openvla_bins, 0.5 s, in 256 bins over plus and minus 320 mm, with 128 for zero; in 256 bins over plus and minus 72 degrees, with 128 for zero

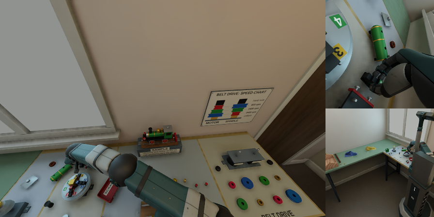R -537 352 713, 7 55 83, -100 9 3, 15, tips 15 32 124, 24 61 126, 7 62 125. Base. Camera 744, 0 -80 -61

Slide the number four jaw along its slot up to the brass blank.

128 128 128 128 128 128 0 129 133 126 127 126 127 128 126 127 128 128 128
